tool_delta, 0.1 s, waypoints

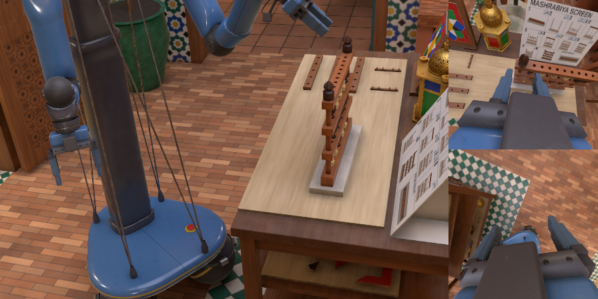R -454 923 1309, 8 96 -28, -96 0 -26, 94. L 213 690 1595, 70 67 -25, -33 -1 -95, 42. Base. Camera 1890, -5 55 83, 100 8 0

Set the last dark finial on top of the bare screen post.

R500500500500499499500 L479502445501500501540 B501500500
